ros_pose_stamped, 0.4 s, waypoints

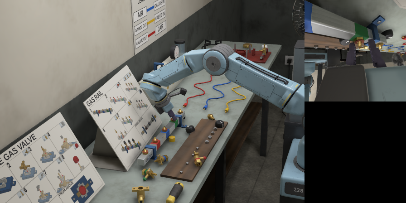R -110 -599 67, -34 33 -88, -70 -71 0, 29. Base. Camera 1588 69 925, -84 -38 -39, -39 92 -5
pose: {position: {x: -0.1100, y: -0.5993, z: 0.0667}, orientation: {x: -0.897, y: 0.368, z: 0.226, w: 0.094}}
gripper: {position: 0.0292}
base: {forward: 0.0000, left: 0.0000, turn_left: 0.000}

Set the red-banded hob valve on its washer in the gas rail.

pose: {position: {x: -0.1065, y: -0.5988, z: 0.0707}, orientation: {x: -0.897, y: 0.368, z: 0.226, w: 0.093}}
gripper: {position: 0.0290}
base: {forward: -0.0001, left: 0.0000, turn_left: 0.000}
